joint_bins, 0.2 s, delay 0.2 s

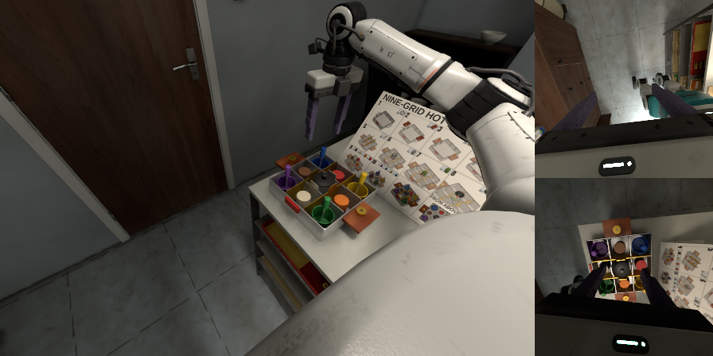R joints 79 64 -62 78 -99 107 23, 484 -478 233, 0 0 -100, -22 -98 0, 80. L joints -1 130 40 100 -40 111 -144, 301 321 497, 0 0 -100, 0 -100 0, 128. Torso joints 400. Base. Head -34 45. Camera 137 -46 572, 59 -40 -70, -57 -82 0

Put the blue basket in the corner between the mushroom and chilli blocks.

done
